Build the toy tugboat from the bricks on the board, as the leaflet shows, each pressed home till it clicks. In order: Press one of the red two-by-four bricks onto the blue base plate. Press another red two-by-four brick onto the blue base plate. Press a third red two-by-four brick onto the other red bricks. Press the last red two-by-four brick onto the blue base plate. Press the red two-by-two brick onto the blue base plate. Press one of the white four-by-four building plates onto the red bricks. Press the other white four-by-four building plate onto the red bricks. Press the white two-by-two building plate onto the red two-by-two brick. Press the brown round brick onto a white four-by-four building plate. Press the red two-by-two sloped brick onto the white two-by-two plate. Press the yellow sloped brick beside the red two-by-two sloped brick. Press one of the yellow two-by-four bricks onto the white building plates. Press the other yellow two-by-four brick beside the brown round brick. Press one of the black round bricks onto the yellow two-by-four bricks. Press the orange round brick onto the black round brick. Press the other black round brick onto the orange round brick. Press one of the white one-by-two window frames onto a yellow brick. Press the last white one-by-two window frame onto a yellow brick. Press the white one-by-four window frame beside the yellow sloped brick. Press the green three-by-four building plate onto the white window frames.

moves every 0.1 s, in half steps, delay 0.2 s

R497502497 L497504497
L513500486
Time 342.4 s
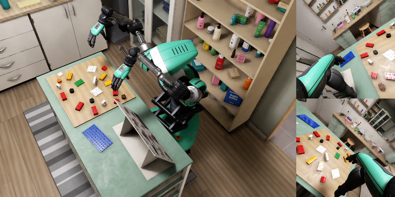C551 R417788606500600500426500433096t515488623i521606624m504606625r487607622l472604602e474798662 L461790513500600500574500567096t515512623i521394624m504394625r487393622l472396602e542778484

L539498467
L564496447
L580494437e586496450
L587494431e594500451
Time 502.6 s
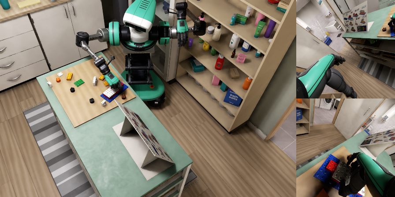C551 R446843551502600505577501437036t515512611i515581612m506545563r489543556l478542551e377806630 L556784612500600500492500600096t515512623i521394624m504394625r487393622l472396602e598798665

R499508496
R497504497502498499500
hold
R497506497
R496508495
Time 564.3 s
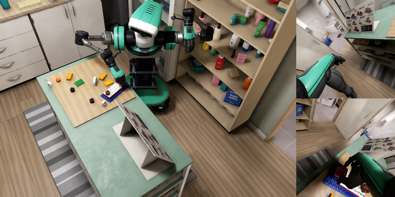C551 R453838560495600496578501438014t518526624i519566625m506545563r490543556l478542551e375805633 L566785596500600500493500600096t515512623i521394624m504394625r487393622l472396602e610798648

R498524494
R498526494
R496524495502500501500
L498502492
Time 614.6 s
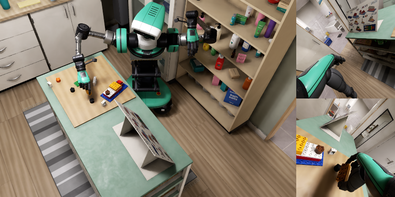C551 R402834534507598480533479408039t515511625i515584625m506545563r490542556l478542551e375800646 L571785589500600500493500600096t515512623i521394624m504394625r487393622l472396602e615798641

R460504474515536442500e499502502
R462506473517538441500
R462508475517538441500
R465514477516536444500
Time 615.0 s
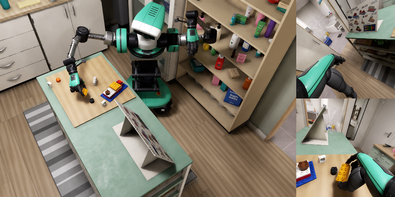C551 R395833531545588483496483401039t515511625i515584625m506545563r490542556l478542551e374805644 L571785589500600500493500600096t515512623i521394624m504394625r487393622l472396602e615798641

R473528478510524460500e491524513
R483544482507514479500
R491548484502506493500
R496544485499502498500
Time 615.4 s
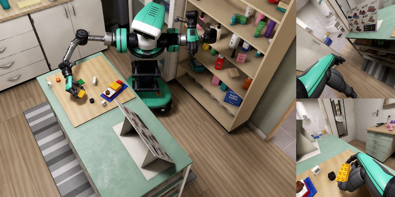C551 R390837528569569478471498404039t515511625i515584625m506545563r490542556l478542551e372811643 L571785589500600500493500600096t515512623i521394624m504394625r487393622l472396602e615798641

R498528484t503520498r500501499
R496510485
hold
hold
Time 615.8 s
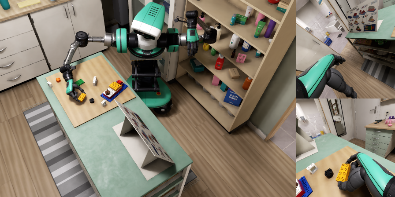C551 R390844528569568477469499405038t515511625i515584625m506545563r490543556l478542551e371816644 L571785589500600500493500600096t515512623i521394624m504394625r487393622l472396602e615798641

hold
hold
hold
R498504484t500520497
R498506484
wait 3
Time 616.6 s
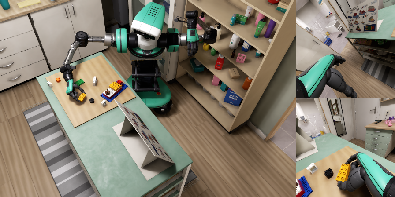C551 R390844528569568477469499405038t516511624i515584625m506545563r490543555l478542551e371816644 L571785589500600500493500600096t515512623i521394624m504394625r487393622l472396602e615798641

R498516484502498499500
R497526482504496499500
R495526483
R496518485
R498516484
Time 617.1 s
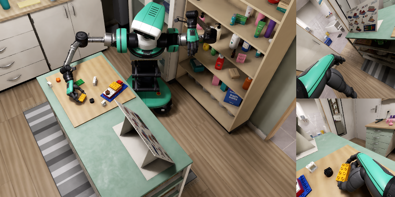C551 R390846528570568478470500405038t515511624i515584625m506545563r490543555l478542551e371816643 L571785589500600500493500600096t515512623i521394624m504394625r487393622l472396602e615798641

R498514484
hold
R495510483
hold
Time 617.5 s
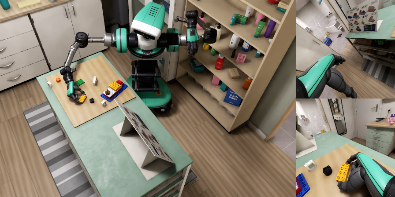C551 R390849528570568478470500405038t516511624i515584625m506545563r490543555l478542551e371817643 L571785589500600500493500600096t515512623i521394624m504394625r487393622l472396602e615798641

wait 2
R495506483t500510499i500490499
R495504483t500501500i500500501
Rt500499500i500501500
R496502485t500499500i500502500
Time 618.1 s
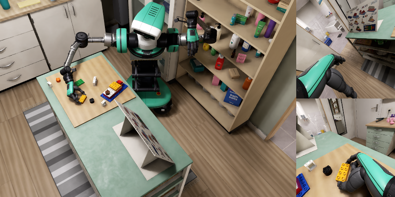C551 R390849528570568478470500405039t516510624i515584625m506545563r490543555l478542551e371817642 L571785589500600500493500600096t515512623i521394624m504394625r487393622l472396602e615798641

R496486485t500498500i500501500
R498470486502498501500t500497500i500502500
R500464485507498517500t500491500i500508500m500499504r500498504l500499503
R503468487512500536500m500498507r500499503
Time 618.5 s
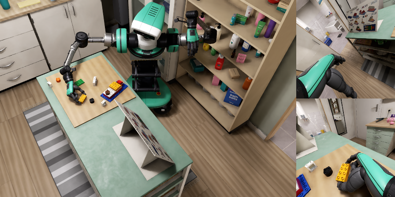C551 R390846528570568479470501404043t516508624i515587626m506545563r490543555l478542551e371816642 L571785589501600500493500600096t515512623i521394624m504394625r487393622l472396602e615798641

R507474488516500550500m500498507r500498507l501498506
R508480490517498555500m500500506r500499504l500499504
R508486492518498559500t500499500m500501504l500500503
R510488491516500560500t499499500m500501503r500500502l500500502
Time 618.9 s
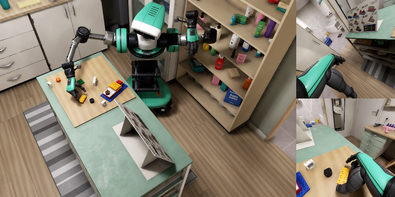C551 R390840528548587486471501404053t516500624i515594626m506543570r490541561l478540555e376803640 L571785589501600500493500600096t515512623i521394624m504394625r487393622l472396602e615798641

R512488491515500554500r500500502
R510490491515498546500m500500501r500500502e562430491
R504496493509498526500r500500502l501500501
Rr500500502
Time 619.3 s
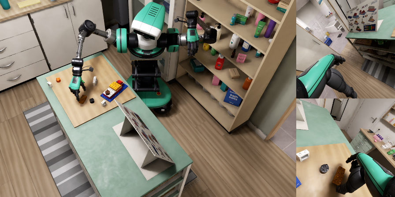C551 R391837528508600498471501404055t515499624i515594626m506544574r490541564l478540558e388784634 L571785589501600500493500600096t515512623i521394624m504394625r487393622l472396602e615798641

R498504494500500500500
Rl500499501
hold
hold
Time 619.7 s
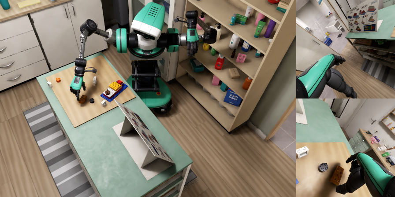C551 R391836527500600501471501404055t515499624i515594626m506544574r490540566l479540559e392781632 L571785589501600500493500600096t515512623i521394624m504394625r487393622l472396602e615798641

hold
Ri500501500m500500501
Rt500498500i502504500m499501512
Rt500494500i505508500m499510532
Rt500491499i506508499m499538546
Rt500491499i506507499m501559538
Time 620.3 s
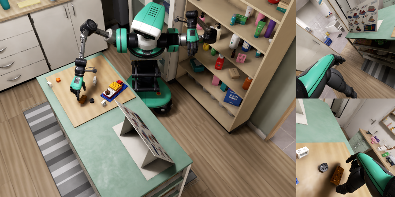C551 R391836527500600501471501404056t515498624i516596626m506543577r490540566l479539560e392781632 L571785589500600500493500600096t515512623i521394624m504394625r487393622l472396602e615798641

Rm501545518
Rm501526502
Rm500511499
Rm500507500
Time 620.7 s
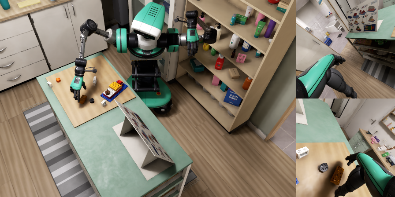C551 R391836527500600501471501404096t515489623i523605624m506595626r490540566l479539560e392781632 L571785589500600500493500600096t515512623i521394624m504394625r487393622l472396602e615798641

hold
Rt500508502i500494501m500496500
R497498497500504500500t500510502i500492501m500490500
R497494497498506501500t500509501i500493501m500488500e508482521
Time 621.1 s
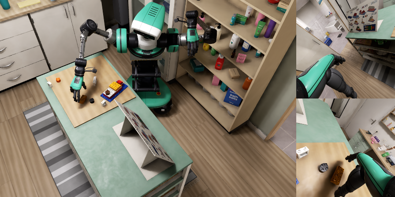C551 R391836527500600501471501404096t515488623i523606624m506606625r490540566l479539560e392781632 L571785589500600500493500600096t515512623i521394624m504394625r487393622l472396602e615798641

R499510496t500505500i500495500m500495500e499492519
R499530496t500504500i500495500m500497500e498494515
R498526494502500499500t500504501i500497500m500498500
Rt500501500m500498500
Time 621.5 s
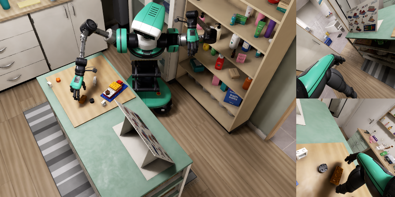C551 R391836528500600500469500405083t515498624i523597626m506595625r490540566l479539560e391782633 L572785589500600500493500600096t515512623i521394624m504394625r487393622l472396602e615798641

R498502494500500500500t500505500i500498500m500498500
R499502496t500511501i500495501m500495500r500500497l501501498
Rt500499500i501500500m501500500r499500500l500501500
R498504494m500502500r500500501
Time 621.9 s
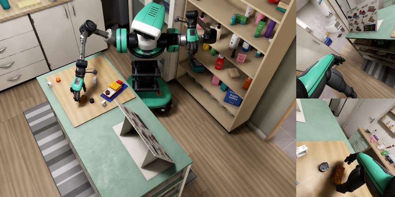C551 R391839528500600500468500405077t515501625i523593625m506593625r490540566l479539560e390783632 L571785589500600500493500600096t515512623i521394624m504394625r487393622l472396602e615798641

Rt500493499m500503500l500500501
Ri500501500
R498506494t500500499i500498500m500498500
R500520494500496500500t500502500i499499500r500500499
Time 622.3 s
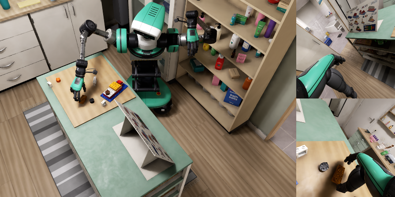C551 R391839528500600500468500405077t515501625i524593626m506593625r490540566l479539560e390783633 L571785589500600500493500600096t515512623i521394624m504394625r487393622l472396602e615798641

R500536492500494500500t500509501i499495500m500495500r500500498l500500498
R498540492t500503500i499500500m500499500r499500500l500499500
R498534492t500499500i501500500r500500501
R498520494i501501500m500502500l500500501
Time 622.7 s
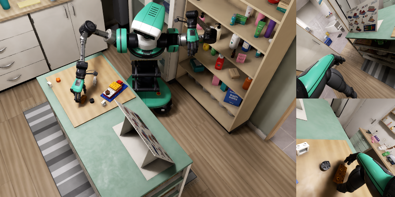C551 R391844527500600500471500404070t515505625i523590626m506590625r490540565l479539559e389784632 L571785589500600500493500600096t515512623i521394624m504394625r487393622l472396602e615798641

R499508496500498500500
hold
hold
Rt500502500i500498500m500497500
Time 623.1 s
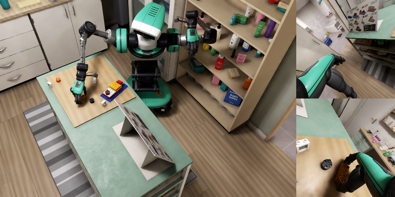C551 R391847527500600500471500404073t515503625i524591626m506591625r490540566l478539560e389785632 L571785589500600500493500600096t515512623i521394624m504394625r487393622l472396602e615798641

Rt500504500i500496500m500495500
Rm500495500
Rt500504500i500496500m500495500
Rt500504500i500496500m500495500
Ri500496500m500495500
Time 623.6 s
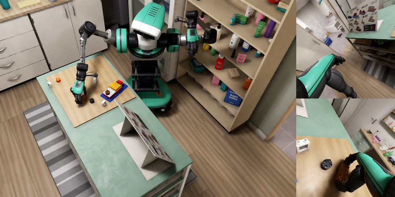C551 R391847527500600500471500404066t515506625i524587626m506587625r490540566l478539560e389785632 L571785589500600500493500600096t515512623i521394624m504394625r487393622l472396602e615798641

Rt500499500i500496500m500499500
Ri500496500m500501500
Rt500505500i499499500m500497500
Rt501519498i499494499m500491498r500500497l501500498
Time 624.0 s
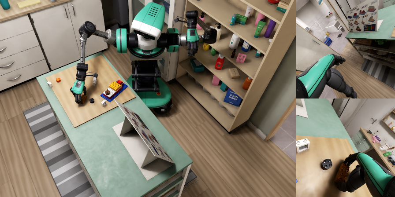C551 R391847527500600500471500404062t515506625i524583626m506584626r490540566l478539560e389785632 L571785589500600500493500600096t515512623i521394624m504394625r487393622l472396602e615798641

Rt502532495i499487498m500485496
Rt502534494i499484498m500484496r500500497l501501497
Rt502535493i499482498m500481496r500500497
Rr500500497l501500498
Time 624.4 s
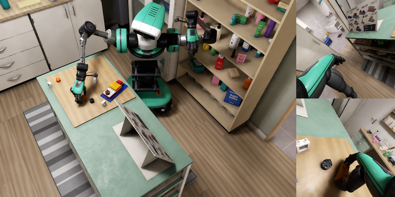C551 R391847527500600500471500404058t515510624i524583625m506582625r490540564l479539558e389785632 L571785589500600500493500600096t515512623i521394624m504394625r487393622l472396602e615798641

Rr500500497l500500498
Rr500500497l500500498
hold
Rr500501497l500501498
hold
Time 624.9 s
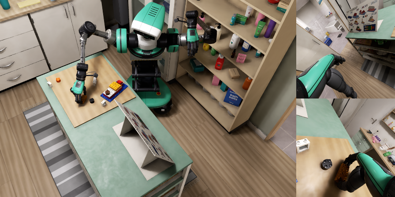C551 R391847527500600500471500404057t515510625i524582625m507582625r490540559l479540554e389785632 L571785589500600500493500600096t515512623i521394624m504394625r487393622l472396602e615798641

R498498494
R498474494r499501498l500501498
R501448496501498498500
R515434500501490498500
R533434506500480500500
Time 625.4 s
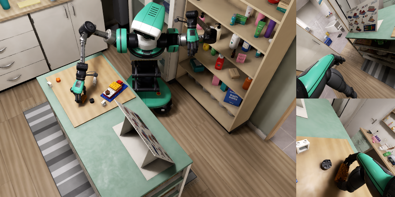C551 R391844527500600500471500404057t515510625i524582625m507582625r490541557l479541552e389785632 L571785589500600500493500600096t515512623i521394624m504394625r487393622l472396602e615798641

R556452514500460500500e497484536
R577474522502440499500
R586490526502430499500
R590494527501428498500
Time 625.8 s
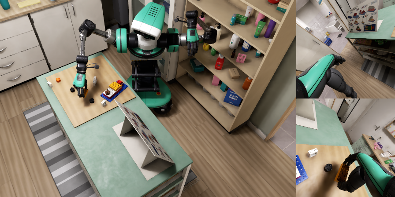C551 R398831530500600500488500401057t515510625i524582625m507582625r490542556l478542551e388784635 L571785589500600500493500600096t515512623i521394624m504394625r487393622l472396602e615798641

R595494528501430498500
R595494530501430498500
R595496530501430498500
R590498527501432498500
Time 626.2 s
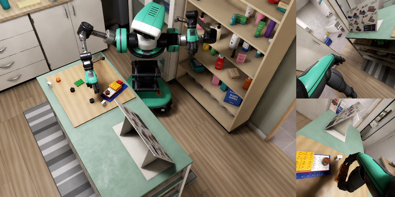C551 R418828536500600500539500408057t515510625i524582625m507582625r490542556l478542551e383790636 L571785589501600500493500600096t515512623i521394624m504394625r487393622l472396602e615798641

R565512517501450498500
R538524508501470498500
R517522502501486498500
hold
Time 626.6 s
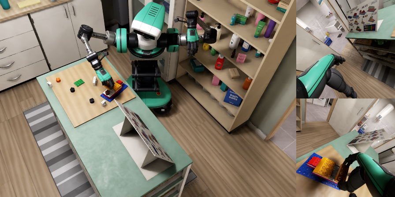C551 R436827542500600500576500435057t515510625i524582625m507582625r490542556l478542551e384792631 L571785589500600500493500600096t515512623i521394624m504394625r487393622l472396602e615798641

hold
hold
hold
R497514497t504535493m498482496r500501500
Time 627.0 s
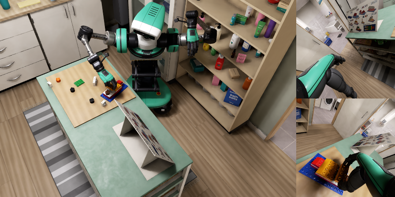C551 R439829543501600500580500439057t515510625i524582625m507582625r490542556l478542551e384793630 L571785589500600500493500600096t515512623i521394624m504394625r487393622l472396602e615798641

R499524496502502499500
R499524496
R499516496
R497510497
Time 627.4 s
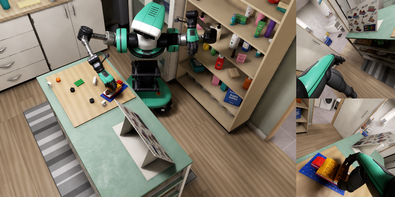C551 R439832543501600501579500439057t516509625i524582625m505582625r490542556l478542551e384794630 L571785589500600500493500600096t515512623i521394624m504394625r487393622l472396602e615798641

hold
Rt501535493
hold
hold
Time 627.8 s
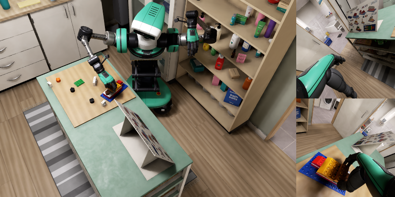C551 R439833543501600501579500439057t517509625i524582625m505581625r490543556l478542551e383794630 L571785589500600500493500600096t515512623i521394624m504394625r487393622l472396602e615798641

R499502496500494500500
R498502494500490500500
Rt500535493m500482496
R498502492
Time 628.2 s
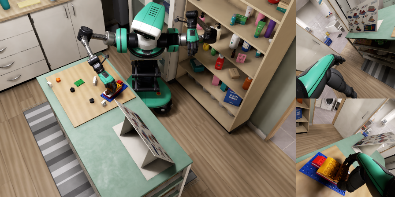C551 R439833543501600501581500441057t516509625i524582625m505582625r490543556l478542551e383795630 L571785589500600500493500600096t515512623i521394624m504394625r487393622l472396602e615798641

R498504494
R498506494
R499506496
hold
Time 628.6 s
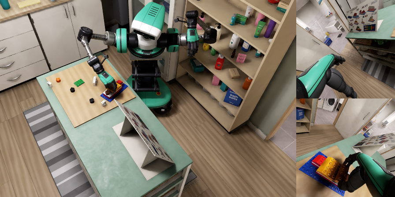C551 R439833543501600501581500442057t515509625i524582625m506582626r490543556l478542551e383795629 L571785589500600500493500600096t515512623i521394624m504394625r487393622l472396602e615798641

R499504496502498499500
R498504494
hold
R496504495500500500500
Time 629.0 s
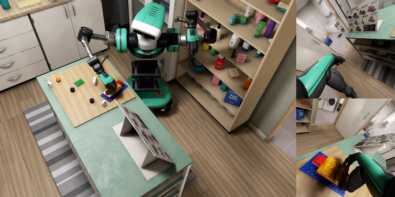C551 R439833543501600501582500443057t514509625i524582625m506582626r490543556l478542551e384795629 L571785589500600500493500600096t515512623i521394624m504394625r487393622l472396602e615798641

hold
R499504496
R499506496
hold
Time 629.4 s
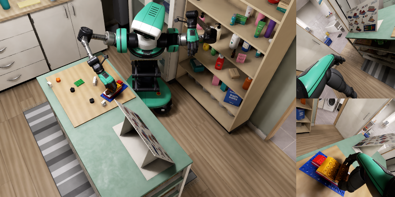C551 R439833543501600501582500443057t514509625i524582625m506582626r490543556l478542551e384795629 L571785589500600500493500600096t515512623i521394624m504394625r487393622l472396602e615798641

hold
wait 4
R499504496500504500500
R499502496500506500500
hold
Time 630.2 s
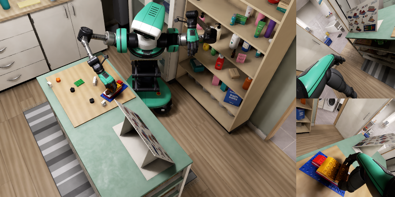C551 R439833543501600501582500443057t514509625i524582625m506582626r490543556l478542551e384795629 L571785589500600500493500600096t515512623i521394624m504394625r487393622l472396602e615798641

R500502494502502499500
R500504494
R499506496
hold
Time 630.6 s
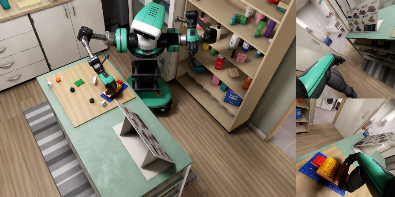C551 R439833543501600501580500440057t514509625i524582625m506582626r490543556l478542551e384794629 L571785589500600500493500600096t515512623i521394624m504394625r487393622l472396602e615798641

R499506496
hold
Rt504535493m500482495
R496506495
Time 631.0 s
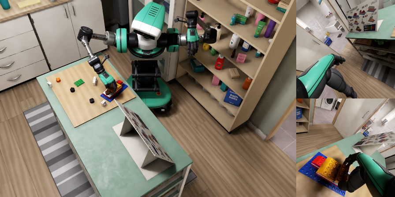C551 R439834543501600501580500440057t514509624i524582625m506582626r490543556l478542551e384794629 L571785589500600500493500600096t515512623i521394624m504394625r487393622l472396602e615798641

hold
hold
Re507480511
hold
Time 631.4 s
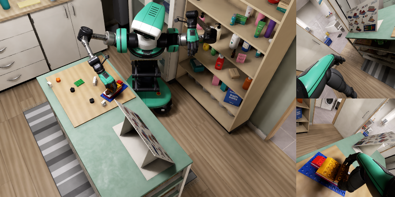C551 R439834543501600501580500440057t515509625i524582625m506582625r490543556l478542551e384794629 L571785589500600500493500600096t515512623i521394624m504394625r487393622l472396602e615798641

R499508496
hold
hold
hold
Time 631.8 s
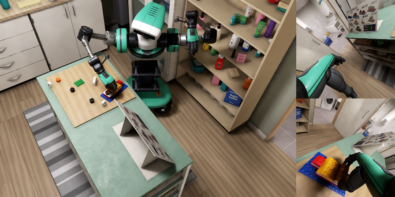C551 R439834543501600501580500440057t515509625i524582625m506582625r490543556l478542551e384794629 L571785589500600500493500600096t515512623i521394624m504394625r487393622l472396602e615798641

hold
hold
R496504495
R496502495
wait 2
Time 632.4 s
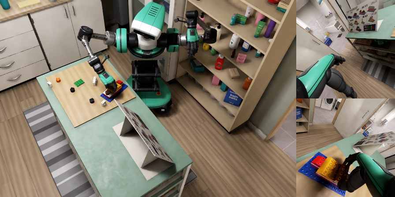C551 R439834543501600501580500440057t515509625i524582625m506582625r490543556l478542551e384793629 L571785589500600500493500600096t515512623i521394624m504394625r487393622l472396602e615798641

hold
R499506496
Rt501535493
R499506496
hold
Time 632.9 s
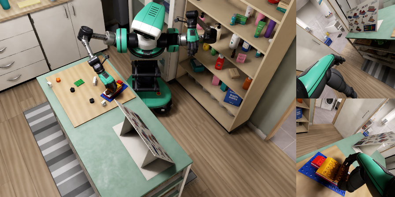C551 R439834543501600501580500440057t516509625i524582625m506582625r490543556l478542551e384793629 L571785589500600500493500600096t515512623i521394624m504394625r487393622l472396602e615798641

R498502494
hold
R496502495
hold
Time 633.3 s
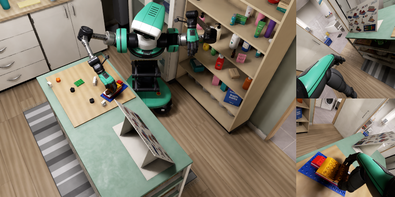C551 R439834543501600502580500440057t515509625i524582625m506582625r490543556l478542551e384794629 L571785589500600500493500600096t515512623i521394624m504394625r487393622l472396602e615798641

R499504496
hold
hold
R497504497
